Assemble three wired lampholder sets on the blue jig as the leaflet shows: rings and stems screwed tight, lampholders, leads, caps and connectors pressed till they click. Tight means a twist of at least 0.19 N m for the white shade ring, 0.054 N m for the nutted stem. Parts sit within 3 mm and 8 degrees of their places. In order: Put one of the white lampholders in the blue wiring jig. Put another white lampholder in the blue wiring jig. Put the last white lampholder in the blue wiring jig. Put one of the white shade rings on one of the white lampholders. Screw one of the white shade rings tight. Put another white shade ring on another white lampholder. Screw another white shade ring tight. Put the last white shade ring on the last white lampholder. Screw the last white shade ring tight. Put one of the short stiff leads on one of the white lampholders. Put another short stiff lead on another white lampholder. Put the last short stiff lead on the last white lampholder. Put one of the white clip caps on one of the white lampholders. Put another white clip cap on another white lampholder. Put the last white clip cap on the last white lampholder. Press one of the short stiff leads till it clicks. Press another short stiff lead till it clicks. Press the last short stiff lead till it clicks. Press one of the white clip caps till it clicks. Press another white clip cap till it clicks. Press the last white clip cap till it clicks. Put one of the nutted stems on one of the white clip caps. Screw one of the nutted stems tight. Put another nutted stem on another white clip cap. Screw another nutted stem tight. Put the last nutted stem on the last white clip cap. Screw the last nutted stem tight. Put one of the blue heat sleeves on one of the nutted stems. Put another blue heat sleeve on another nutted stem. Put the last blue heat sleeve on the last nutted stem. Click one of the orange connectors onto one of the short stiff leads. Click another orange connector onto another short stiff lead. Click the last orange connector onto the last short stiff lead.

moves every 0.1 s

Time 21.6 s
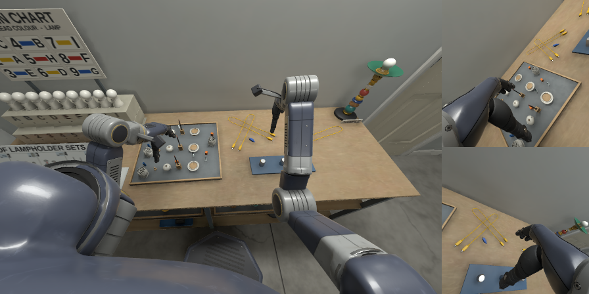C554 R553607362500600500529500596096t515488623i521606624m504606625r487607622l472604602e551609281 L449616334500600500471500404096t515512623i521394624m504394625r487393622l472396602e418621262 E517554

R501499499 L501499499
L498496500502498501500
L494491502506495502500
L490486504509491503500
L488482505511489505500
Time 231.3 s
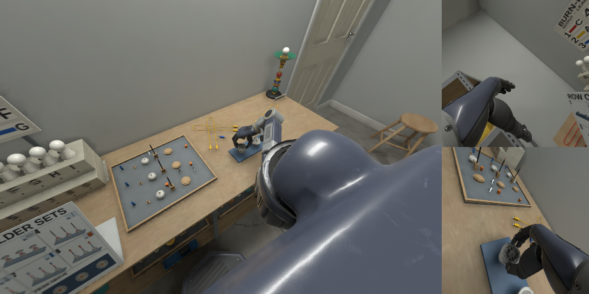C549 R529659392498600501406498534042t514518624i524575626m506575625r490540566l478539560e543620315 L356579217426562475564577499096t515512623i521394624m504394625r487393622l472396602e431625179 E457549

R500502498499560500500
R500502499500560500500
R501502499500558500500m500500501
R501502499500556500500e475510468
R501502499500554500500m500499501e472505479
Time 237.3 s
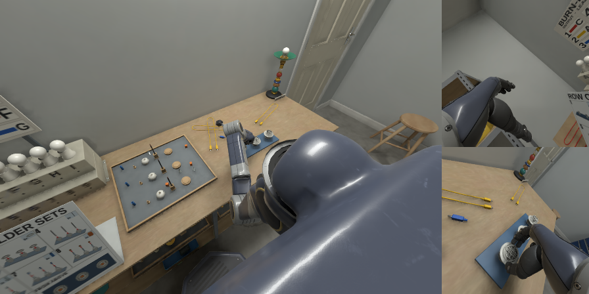C549 R529658391501600501555499583041t515518624i524575626m506575625r490540566l479539560e521630296 L356579217426562475564576499096t515512623i521394624m504394625r487393622l472396602e432625179 E457549

R501499501501445501500e527507482
R501499500501446501500e531503494
R501499499501446501500e531500504
R501500499500445501500e532495515
R502500500500444501500
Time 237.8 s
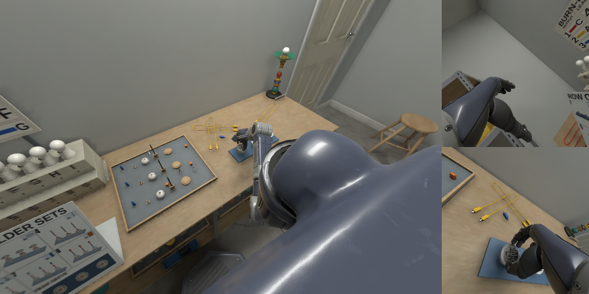C549 R529658391500600501457499590041t515518624i524575626m506575625r490540566l479539560e537630294 L356579217426562475564577499096t515512623i521394624m504394625r487393622l472396602e431625179 E457549

R503500500500442501500
R502499500500441501500
R502498500500440501500e528470549
R502498500500443501500
R503498499499463501500
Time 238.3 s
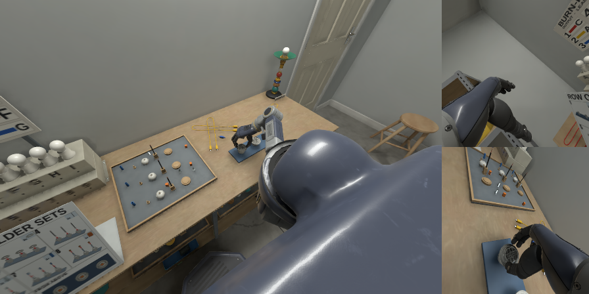C549 R529658392498600500400498507041t515518624i524575626m506575625r490540566l479539560e549618317 L356579217426562475564577499096t515512623i521394624m504394625r487393622l472396602e431625179 E457549

R501498499499486501500
hold
hold
R501503499
R501507499500504500500
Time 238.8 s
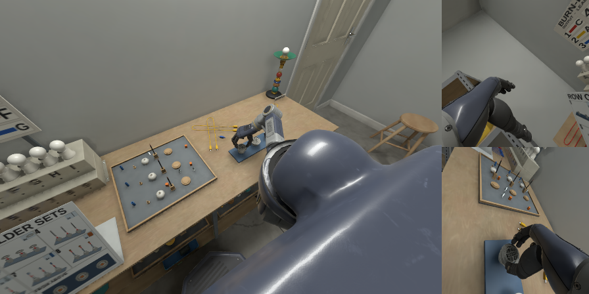C549 R529659392498600500400498502041t515518624i524575626m506575625r490540566l479539560e550615320 L356579217426562475564577499096t515512623i521394624m504394625r487393622l472396602e432625179 E457549

R500506499500525500500
R500502499500547500500
R500502498500558500500m500501501
R500502498500560500500
R500502498500560500500
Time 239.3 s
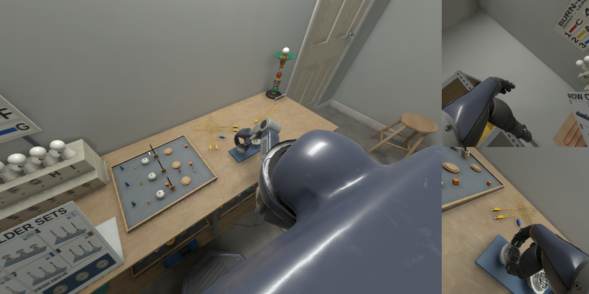C549 R529660392498600501440498580042t514518624i524575626m506575625r490540566l479539560e542628301 L356580217426562475564576499096t515512623i521394624m504394625r487393622l472396602e431625179 E457549

R499502499500558500500e472513466
R500502499500556500500t502501500e470508477
R501502499500554500500e472504488
R502502499499553499500e472500499
R502502499499554499500e471496510
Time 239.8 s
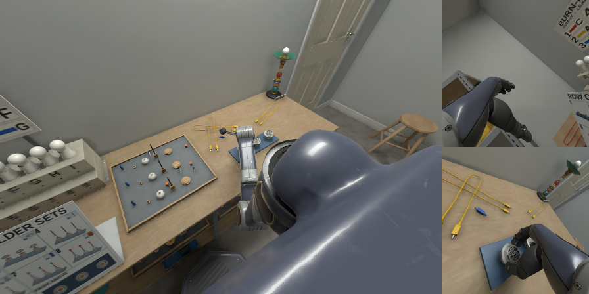C549 R529660392500600502537498593042t515519624i524575626m506576625r490540566l479539560e528631291 L356579217426562475564576499096t515512623i521394624m504394625r487393622l472396602e431625179 E457549

R501502499500556500500
R501502499500558500500
R501502499499560500500
R501502499499561500500
R500500498499550499500
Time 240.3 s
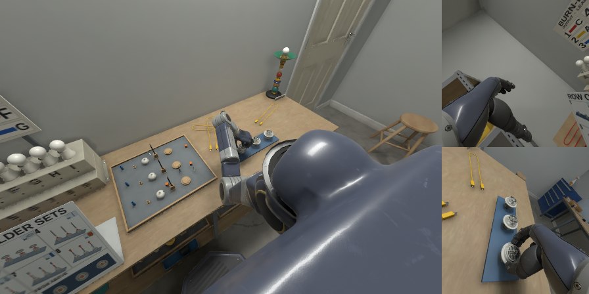C549 R529660392502600501599498512042t516519624i524575626m506576625r490540566l479539560e513623308 L356579217426562475564576499096t515512623i521394624m504394625r487393622l472396602e432625179 E457549

R500496498499526499500
R501494498499496500500t499500500
R502494498500466501500m500499500
R501497498500448501500
R500498499500441500500
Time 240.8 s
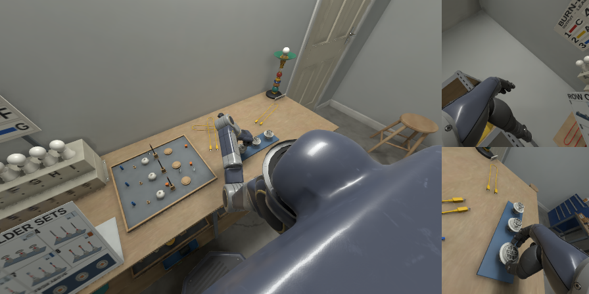C549 R529658392501600500585499552041t515519624i524575626m506575626r490540566l479539560e516626304 L357579216426562475564576499096t515512623i521394624m504394625r487393622l472396602e432625179 E457549

R500499499500441500500
R501499500501444500500e526512471
R501499500501446500500e529507482
R501500500501448501500e528503492
R501500499501450501500e525500502
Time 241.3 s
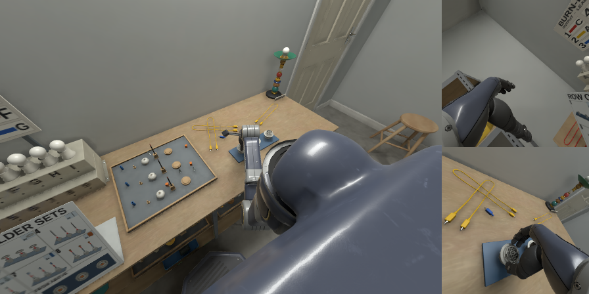C549 R529658392501600501500499600041t515519624i524575626m506575626r490540566l479539560e530631291 L356579217426562475564576499096t515512623i521394624m504394625r487393622l472396602e431625179 E457549

R501500499500450501500
R502499500500449501500
R502499501500446501500
R501499500500443501500
R501499500500441501500
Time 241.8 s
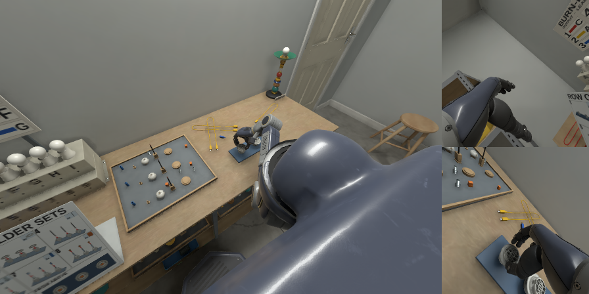C549 R529659391499600501415499553041t515519624i524575626m506575626r490540566l479539560e540626305 L356579217426562475564576499096t515512623i521394624m504394625r487393622l472396602e431625179 E457549

R502499500499440501500
R502500500499454501500
R502504499500478501500
R500506498500507501500
R500503498500537500500
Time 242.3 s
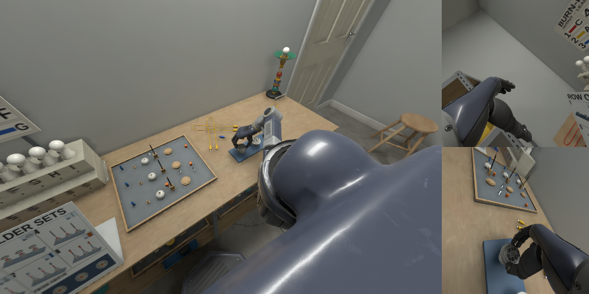C549 R529660392498600501401498516042t514518624i524575626m506575625r490540566l479539560e545617319 L356579217426562475564577499096t515512623i521394624m504394625r487393622l472396602e431625179 E457549

R500502498499555500500
R500502498499560500500m500501500
R501502499500560500500t501501500
R501502499500558500500
R501502499500556500500e475509470
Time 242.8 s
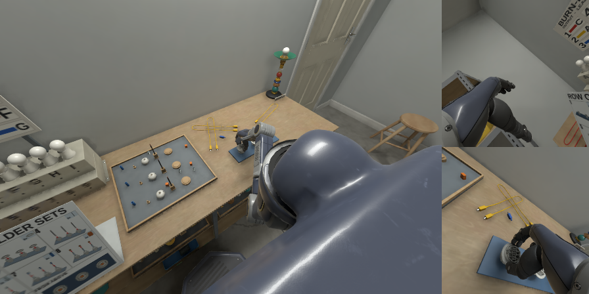C549 R529660392499600501467498594042t514518624i524575626m507576625r490540566l479539560e535630295 L356579217426562475564576499096t515512623i521394624m504394625r487393622l472396602e431625179 E457549

R501502499500554500500e471504481
R501502499500553500500m499499501e471500491
R502501500500554499500t502500501e468497502
R501502500500555499500e465493513
R501502499500557500500
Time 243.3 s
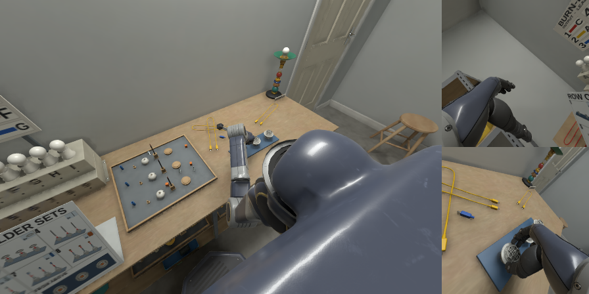C549 R529660392501600502561498579041t515519625i524575626m506576625r490540566l479539560e518630293 L356579217426562475564576499096t515512623i521394624m504394625r487393622l472396602e431625179 E457549

R501503499500560500500
R501503499499561500500t501499500
R501503499499559500500
R501502499500541499500t500498499
R500502499500517499500
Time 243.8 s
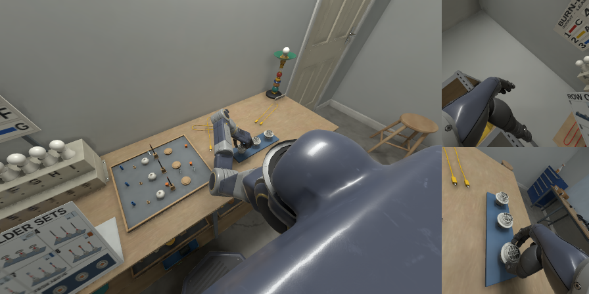C549 R529660392503600500600497500041t516519624i524575626m506576625r490540566l479539560e505617312 L356579217426562475564576499096t515512623i521394624m504394625r487393622l472396602e431625179 E457549

hold
R501501498500501501500m501499500
hold
Rt499501500m500499500
R501498499i500500499
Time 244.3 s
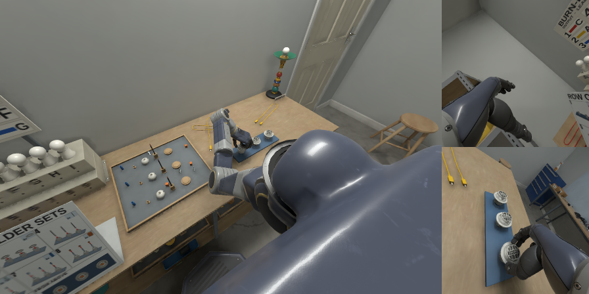C549 R529660392502600500600498499042t515518624i524575626m507576625r490540566l479539560e504617313 L356579217426562475564576499096t515512623i521394624m504394625r487393622l472396602e431625179 E457549

R500494499500499500500
R500494499501481501500
R501496499501457501500i500500501
R502498499500444500500
R501498499500441500500
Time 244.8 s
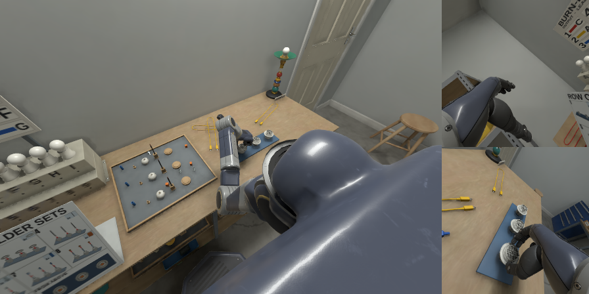C549 R529658392501600500580499560041t515518624i524575626m506575625r490540566l479539560e511625301 L357579216426562475564576499096t515512623i521394624m504394625r487393622l472396602e431625179 E457549

R501499499501441500500
R501499500501442500500e533512477
R501499500501445500500e535507489
R501500499501447501500e532503499
R501500499500448502500e529499510
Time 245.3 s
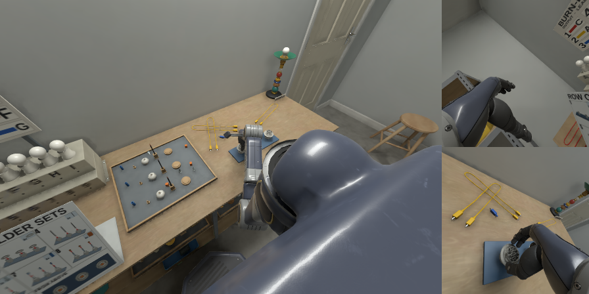C549 R529658392500600501488499599041t515518624i524575626m506575625r490540566l479539560e527631291 L356579217426562475564576499096t515512623i521394624m504394625r487393622l472396602e431625179 E457549

R502500499500447501500e527495521
R503500500500445501500
R502500500500443501500
R501499501500441501500
R502499500500441501500
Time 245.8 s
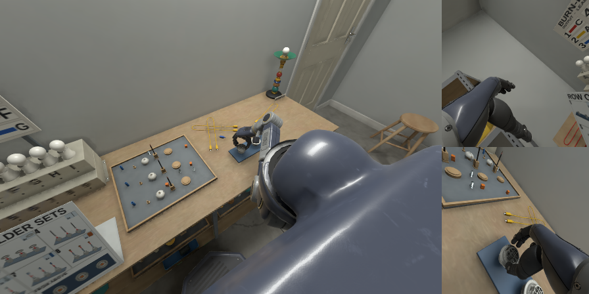C549 R529659392499600501408499538042t515518624i524575626m506575625r490540566l479539560e539624309 L356579217426562475564576499096t515512623i521394624m504394625r487393622l472396602e431625179 E457549

R503499499500448501500
R503503499499470501500
R502506499499498500500
R500504499500529500500
R500502498500551500500m500501500
